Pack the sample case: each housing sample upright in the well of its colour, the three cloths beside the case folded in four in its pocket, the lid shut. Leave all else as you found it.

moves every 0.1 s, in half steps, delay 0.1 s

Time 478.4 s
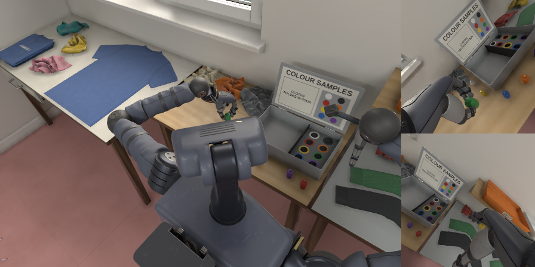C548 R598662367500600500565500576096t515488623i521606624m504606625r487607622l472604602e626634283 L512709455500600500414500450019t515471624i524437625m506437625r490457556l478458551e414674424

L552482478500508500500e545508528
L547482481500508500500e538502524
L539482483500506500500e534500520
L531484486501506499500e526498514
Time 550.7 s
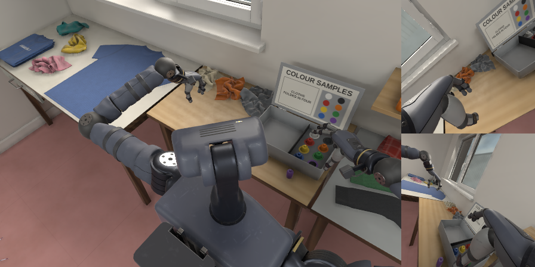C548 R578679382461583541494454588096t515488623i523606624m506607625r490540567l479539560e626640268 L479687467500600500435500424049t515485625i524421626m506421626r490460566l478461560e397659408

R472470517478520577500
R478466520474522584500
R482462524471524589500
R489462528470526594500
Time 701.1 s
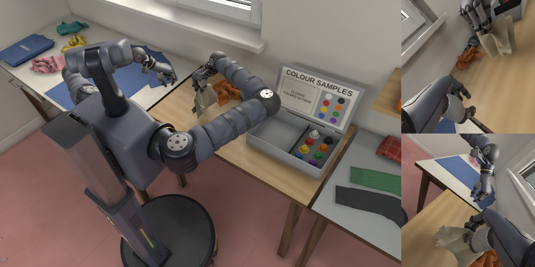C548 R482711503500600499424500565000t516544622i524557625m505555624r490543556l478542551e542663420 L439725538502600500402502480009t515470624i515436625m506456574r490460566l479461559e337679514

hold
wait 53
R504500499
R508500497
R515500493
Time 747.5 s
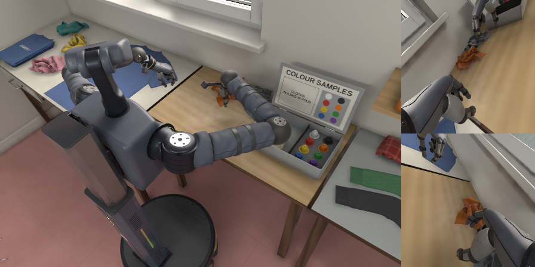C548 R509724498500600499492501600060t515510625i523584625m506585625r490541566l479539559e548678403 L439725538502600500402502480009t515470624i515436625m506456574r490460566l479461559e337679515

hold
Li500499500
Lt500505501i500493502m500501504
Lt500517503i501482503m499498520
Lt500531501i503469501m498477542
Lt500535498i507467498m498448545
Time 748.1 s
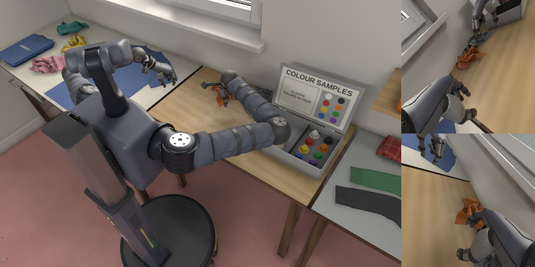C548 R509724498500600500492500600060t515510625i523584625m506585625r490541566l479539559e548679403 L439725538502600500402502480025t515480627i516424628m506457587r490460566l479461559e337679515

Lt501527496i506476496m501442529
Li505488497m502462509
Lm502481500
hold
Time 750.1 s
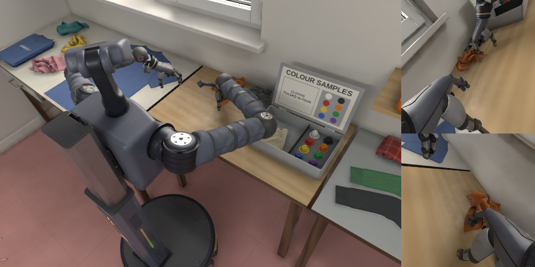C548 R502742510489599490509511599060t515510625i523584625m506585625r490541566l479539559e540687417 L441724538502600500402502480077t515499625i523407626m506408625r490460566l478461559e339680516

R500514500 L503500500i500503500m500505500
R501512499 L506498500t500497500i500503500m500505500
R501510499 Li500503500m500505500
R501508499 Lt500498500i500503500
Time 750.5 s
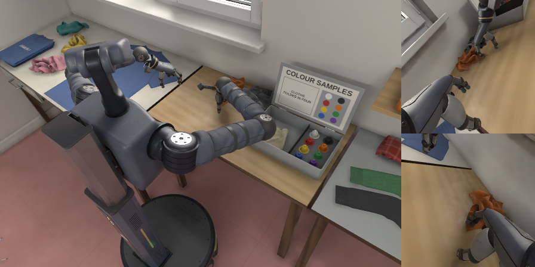C548 R502745510489599490508511599060t515510625i523584625m506585625r490541566l479539559e540689417 L442724538502600500402502480070t515496625i523410626m506413625r490460566l478461559e340680516

R500506500 Lt500497500i500503500
L500500500i500503500
Li500503500
Lt500497500
Li500500499m500502500
Li500501500m500501500
R499502496 Lt500497500i500502500m500502500
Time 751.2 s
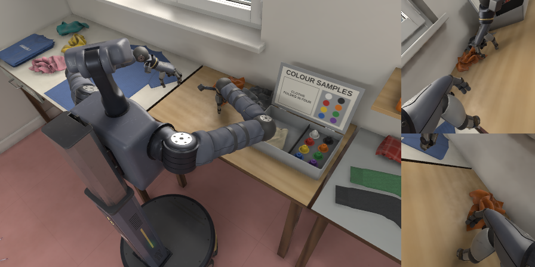C548 R502746510489599491508510599059t515510625i523584625m506584625r490541566l479539559e539689417 L442724538502600501402502480061t515492625i523415626m506416625r490460566l478461559e340680516

R496502493 Lt500490499i500506500m500505499r500500497l501500498
R493502487 Lt500499500i500501500m500501500r500501500l501500500
R490502482499502501500 Lt499503500i500498500m500498500r500500501
R486502477m501500501 Ll500500501
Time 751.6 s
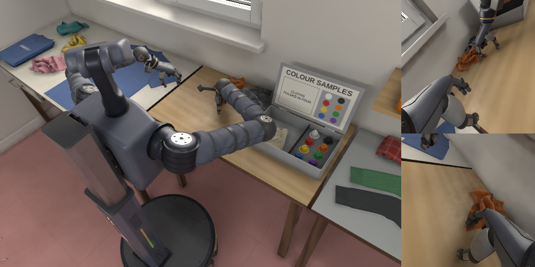C548 R501746508489599491508510599060t515510625i523584625m506585625r490541566l479539559e540689416 L442724538502600500402502480051t516485624i523419625m506420625r490460565l479461558e340680516

R484502473 Lt500503500
R486502472 Lm500499500
R486504472499502499500
R483504472
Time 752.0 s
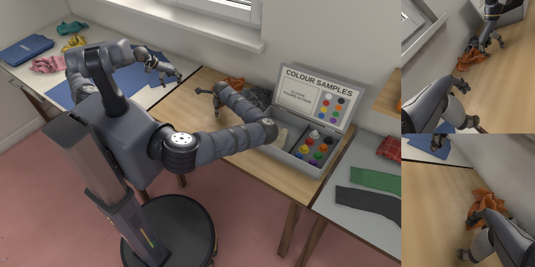C548 R498745503489599491509510599060t515510625i523584625m507585625r490541566l479539559e541690413 L442724538502600500402502480060t515491625i523416626m506416625r490460566l479461559e340680516

R483504472499502501500
R483502472m499499500
R483502472499502501500e506498489
R486504472
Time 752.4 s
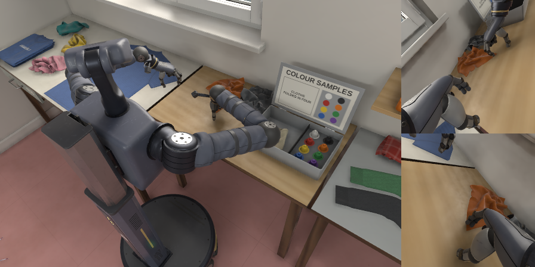C548 R495745498489599491511510599060t515510625i523584625m507585625r490541566l479539559e542691410 L442724538502600500402502480060t515491625i523416626m506416625r490460566l479461559e340680516

R486502472497502500500
R483502472497502500500
R483502472
R484502473500502500500
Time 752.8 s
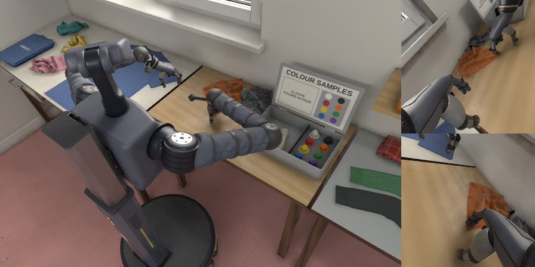C548 R492745492489599491512510599060t515510625i523584625m506585625r490541566l479539559e543691408 L442724538502600500402502480060t515491625i523416626m506416625r490460566l479461559e340680516

R486502472
R484502473499502501500
R484502473
R484502473
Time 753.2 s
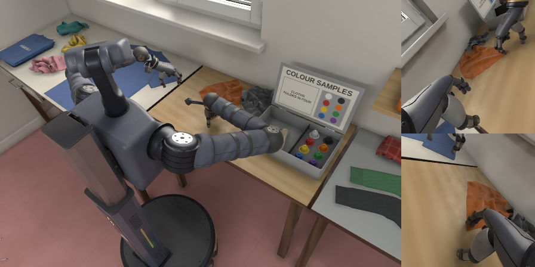C548 R488746486488599492514510599060t515510625i523584625m506585625r490541566l479539559e544693404 L442724538502600500402502480060t515491625i523416626m506416625r490460566l479461559e340680516

R484502473499502499500
R484502473m500499501
R483502472499502501500e504498493
R483502472499502501500e504498493
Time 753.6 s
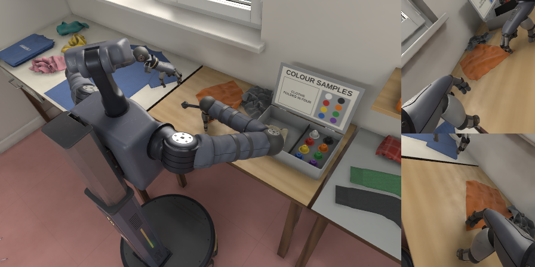C548 R485746481489599492515510598060t515510625i523584625m506584625r490541566l479539559e544694403 L442724538502600500402502480060t515491625i523416626m506416625r490460566l479461559e340680516

R486502472m500499500
R486504472
R484504473499502501500
R486502475
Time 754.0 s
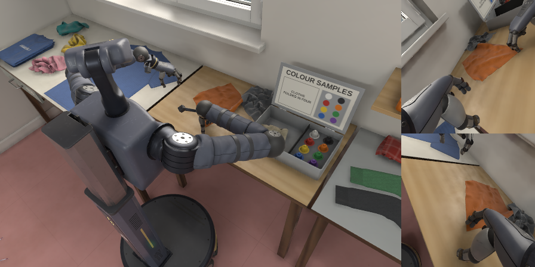C548 R481746475488599492516510598059t515510625i523584625m506584625r490541566l479539559e545694401 L442724538502600500402502480060t515491625i523416626m506416625r490460566l479461559e340680516

R487502479
R490502485m501500500
R494502492499502499500
R499502496m500501500
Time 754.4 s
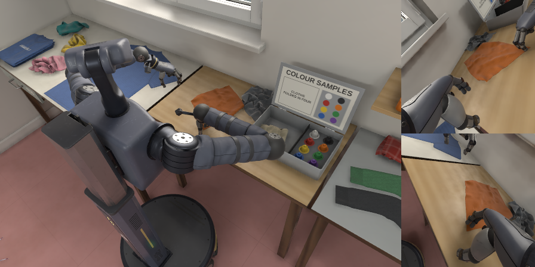C548 R479746471488599492517510598059t515510625i523584625m506584625r490541566l479539559e545695400 L442724538502600500402502480060t515491625i523416626m506416625r490460566l479461559e340680516

R499502499
hold
hold
L506500497
L511502491499498501500
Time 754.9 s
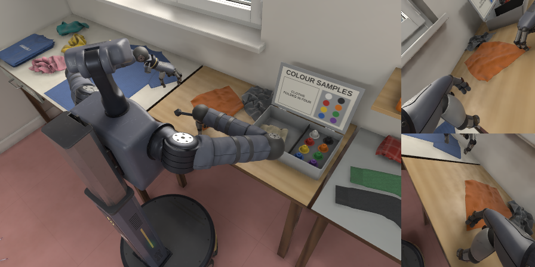C548 R479746471488599492517510598060t515510625i523584625m506584625r490541566l479539559e544695400 L442724538502600501402502480060t515491625i523416626m506416625r490460566l479461559e340680516

L520504483496498501500
Rm500500501 L527506479494498503500
L534510474494498506500
L535514473494498506500
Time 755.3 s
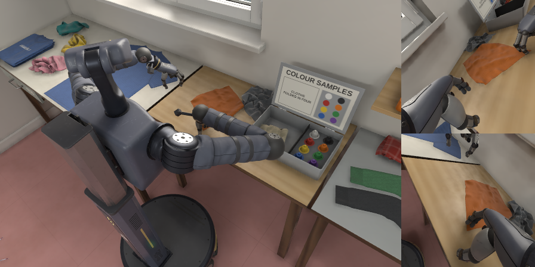C548 R479746471488599492517510598060t515510625i523584625m506584625r490541566l479539559e544695400 L446725535500600498402500479060t515491625i523416626m506416625r490460566l479461559e344682518

L534518471493498504500
L531520474493498504500
L528524477492498506500
L527526479492498506500
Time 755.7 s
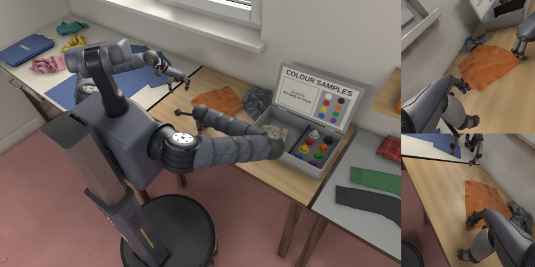C548 R479746471488599492517510598060t515510625i523584625m506584625r490541566l479539559e544695400 L454729528496600493403495478060t515491625i523416626m506416625r490460566l479461559e353687521

L524526481493498504500
L522526483496498504500
L520530486497498503500
L515536487
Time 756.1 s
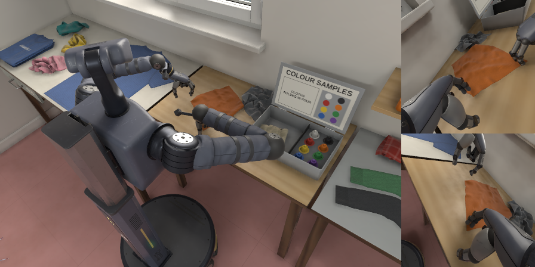C548 R479746471488599492517510598060t515510625i523584625m506584625r490541566l479539559e544695400 L458734525493599488403490476060t515491625i523416626m506416625r490460566l479461559e358689522

L511536489
L508532491
L507524496
L504518499
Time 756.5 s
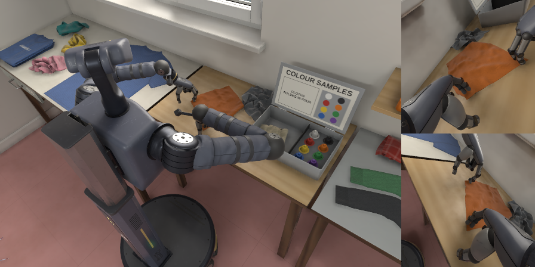C548 R479746471488599492517510598060t515510625i523584625m506584625r490541566l479539559e544695400 L461741522493599487403490476060t515491625i523416626m506416625r490460566l479461559e361693521

Rm499501500 L501514499
L499512499
L500510500
L500508500e501496501
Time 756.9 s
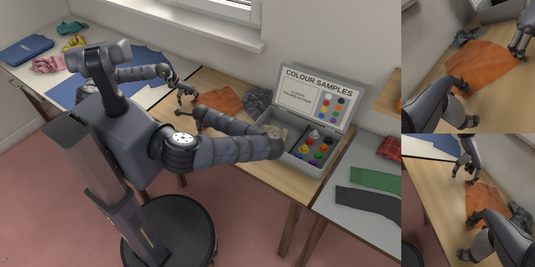C548 R479746471488599492517510598060t515510625i523584625m506584625r490541566l479539559e544695400 L461745522493599487403490476060t515491625i523416626m506416625r490460566l479461559e361695521

hold
hold
hold
L497502500m500499501
Rm500500501 L494502500m500498501
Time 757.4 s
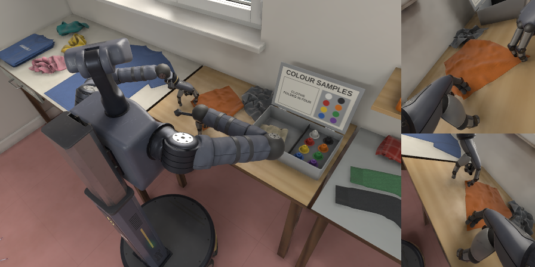C548 R479746471488599492517510598060t515510625i523584625m506585625r490541566l479539559e544695400 L461745522493599488403490476060t515491625i523416626m506417625r490460566l479461559e361694521

L486504500
L479504499
L475504497
L472504495
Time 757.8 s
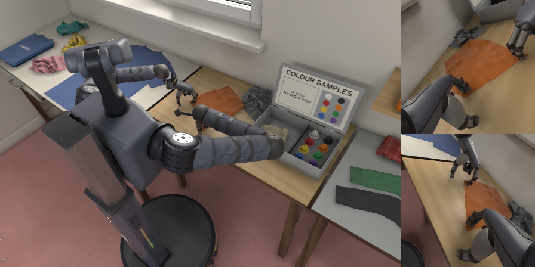C548 R479745471488599492517510598060t515510625i523584625m506585626r490541566l479539559e544695400 L458745522493599488403491476061t515491625i523416626m507414625r490460566l479461559e357693520

Rm501500500 L470504493m500501500
L470504493m500502500
L472504492m499502500
L473504490m499502500
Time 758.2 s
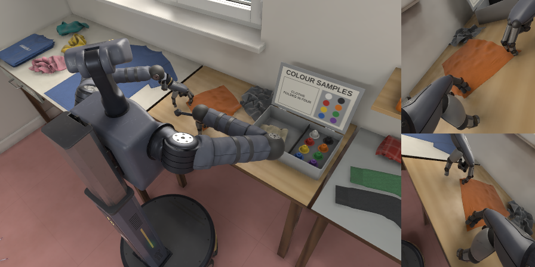C548 R479746471488599492517510598060t515510625i523584625m507585625r490541566l479539559e544695400 L453745520493599488403491476061t515491625i523416626m507414625r490460566l479461559e352691519

L472504489
Rm499500500 L472504489m499503501
L472502489
L472502489
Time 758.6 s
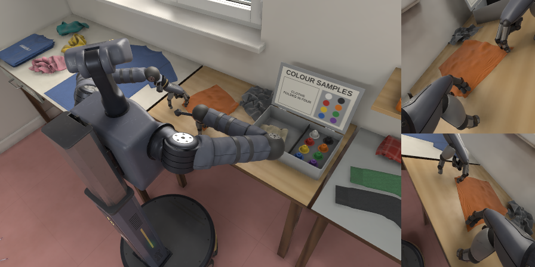C548 R479746471488599492517510598060t515510625i523584625m507585625r490541566l479539559e544695400 L448745518494599488403491476061t515491625i523416626m506415625r490460566l479461559e348690517

L473504488
L474504486m500502500
Rm499499501 L474504486
L474504486
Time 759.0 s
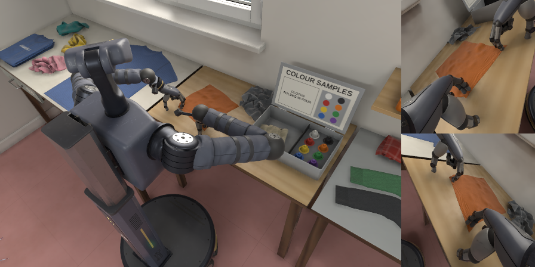C548 R479746471488599492517510598060t515510625i523584625m507585625r490541566l479539559e544695400 L443745515494599488403491476060t515491625i523416626m506415626r490460566l479461559e343688515

L476504485m499502499
L474504483m499503499
Rm499499500 L476504482
L477502483
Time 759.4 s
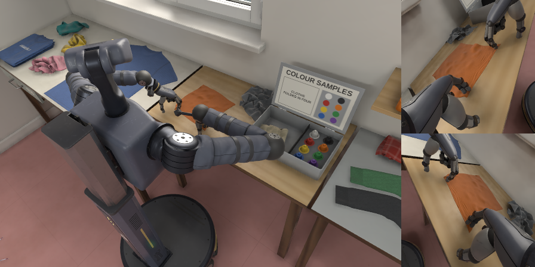C548 R479745471488599492517510598060t515510625i523584625m506585626r490541566l479539559e544695400 L438745512493599488403491476060t515491625i523416626m507415625r490460566l479461559e338686513

L479502485
L482502487m499503500
L487502490
L491504494
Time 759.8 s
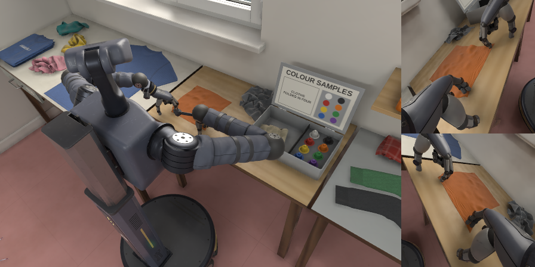C548 R479746471488599492517510598060t515510625i523584625m506585625r490541566l479539559e544695400 L434745508493599488403491477060t515491625i523416626m507415625r490460566l479461559e334684511

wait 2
Lm499504500
hold
Rt500501500i500499500m500499500 L496502501m499502500
R503498500t500500499 L496498501t500496500i500502500m500503500r500500499
R503492500t500500499 L496492501t500499500i500501500m500502500
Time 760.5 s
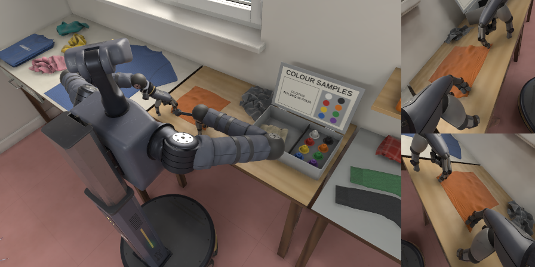C548 R479746471488599492517510598060t515510625i523584625m506585625r490541566l479539559e544695400 L434745507494599488403491476060t515491625i523416626m506415625r490460566l479461559e334683511

R501484501t499500500m500499500 L499484501t500496500i500502500m500503500
R500478503t500502500 L501478501500496500500t500501500i501500500m500500501
R501480507501506499500t500501500i500499500m500499500 L504480507501490499500t500500499i500501500m500501500
R504484513503510497500t500501500 L509484514503486497500
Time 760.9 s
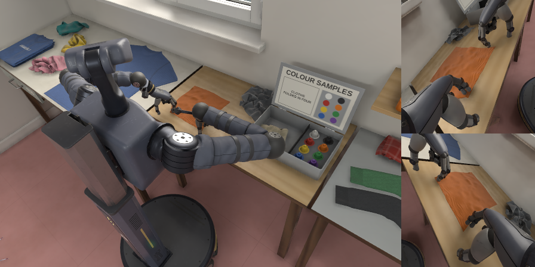C548 R479743471488599491518511598058t515510624i523584625m506584625r490541566l479539559e545694401 L433743508493599487404490475056t515488625i523417626m506417625r490460566l479461559e333682511

R512488523503512497500i500499500m500499500 L516488521503486497500i500501500
R514490531503512497500t500501500 L520490528503486497500t500499500
R517492537503512497500t500506500i500498500m500498500r500500499 L523494534503486497500i500501500
R519494541504512499500t500501500r500500501 L526494537504486499500
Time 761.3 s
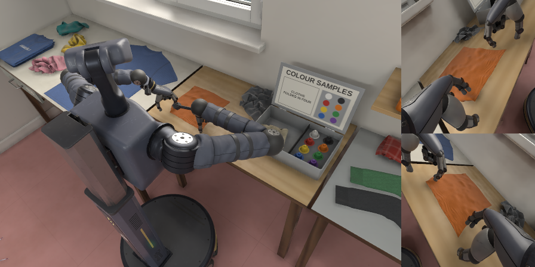C548 R481740475490599494526508596056t515511624i523583625m506583625r490541566l479539559e544694404 L436740512496599489406493465056t515489624i524418626m506418625r490460566l479461559e335683512

R520494542504512496500t500505500i500497500m500497500r500499500e496492521 L527494538504486499500t500494500i500502500m500503500
R520496539504512496500t500500501i501500500m500499500r500500501 L527496538503486497500t500499500i500501500m500501500
R517498537503512497500t500499500i500499500 L523498534503486497500t500495500i500503500m500503500
R514498534503512497500 L521498530503486497500t500502500i500501500m501500500
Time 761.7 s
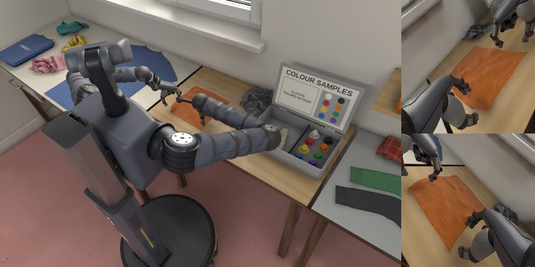C548 R485739484492600498534505594050t515516624i523580625m506580625r490540566l479539559e542693408 L442739520499600491410495456050t515485624i524419626m506420625r490460566l479461559e340686514

R513500530503512497500 L521500527504484499500m501500500e523506511
R513500527503512497500 L520502525504484499500m500499500
R513502527503514497500 L519502524504486499500t500501500m499500500
R513504527501514496500 L520504522504486499500
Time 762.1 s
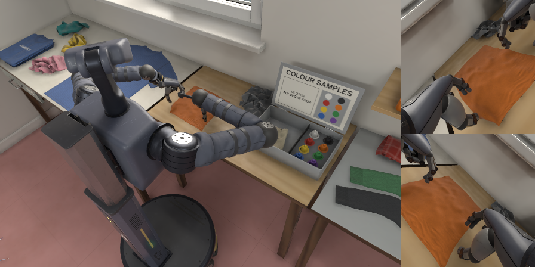C548 R488739491493600500542503590052t515513624i523580625m506580625r490540566l479539559e540693412 L447739526501600493416497446051t515486624i524421626m507420625r490460566l479461559e344688516

R512506525501512496500m500499500 L520504522504486499500
R512506525503512497500t500501500 L520506522504486499500
R510506524503512497500 L517506522504484499500
R509508523501512496500 L517508520503486500500
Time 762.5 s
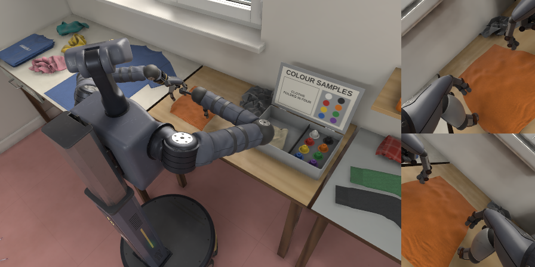C548 R491740497496600502551501586052t515513624i523580625m506580625r490540566l479539559e538694416 L451740531503600496422500437051t515486624i524420626m506420625r490460566l479461559e349691518

R509508520500512497500 L516508518503488500500
R509508517501510499500e492498514 L516508515501488499500
R504506513501506499500 L511506511501492499500
R503504508501504499500 L506502506503496500500
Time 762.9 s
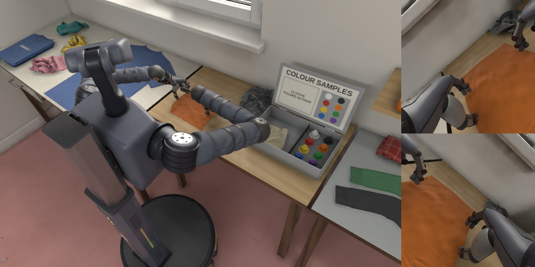C548 R493741501498600503558499581051t515514624i523580625m506580625r490540566l479539559e535695420 L454741535503600498429501430051t515486624i524420626m506420625r490460566l479461559e354694519

hold
L500500500
hold
hold
R497508503499500499500 L494510500
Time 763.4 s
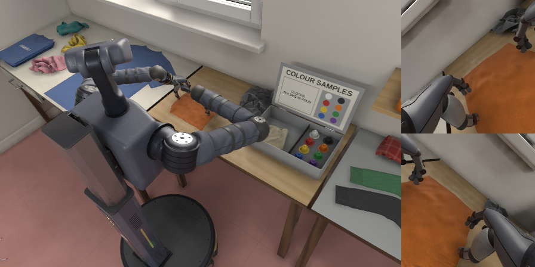C548 R493742502498600503559498580051t515514624i523580625m506580625r490540566l479539559e535695421 L455742536504600499430502429051t515486624i524420626m506420625r490460566l479461559e355695519

R496516504496500499500 L490518501500500503500
R494520503 L492520500
R497518500 L497518500
R500516500 L500514500
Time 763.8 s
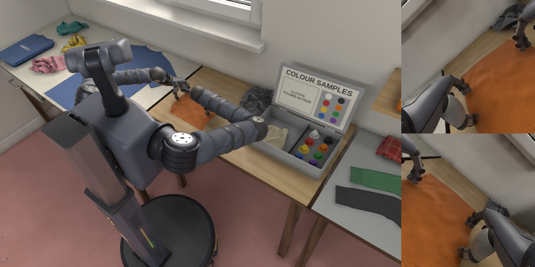C548 R493745503499600501559500580051t515514624i523580625m506580625r490540566l479539559e533696422 L454745536502600499430501429051t515486624i524420626m506420625r490460566l479461559e354695518

R501510499 L500510500
R500506500 L500506500
Lt500499500
R500504500
